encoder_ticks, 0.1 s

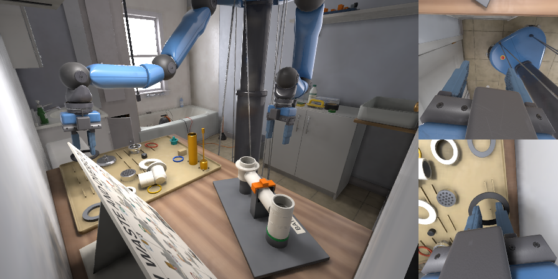R joints 20 40 55 2 -87 -78, 656 -416 996, 14 -2 -99, 84 -53 13, 28. L joints -15 -22 130 0 -101 -25, 308 155 971, 11 -3 -99, -64 -77 -5, 70. Torso joints 817. Base. Camera 1064 120 1268, -88 -28 -39, -30 95 -1
2273,2500,2678,2066,1054,1166,28,1876,1794,3528,2046,899,1764,70,817,0,0,2048

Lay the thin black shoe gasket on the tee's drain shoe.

2273,2502,2676,2066,1054,1166,29,1876,1794,3529,2046,898,1764,70,816,0,0,2048
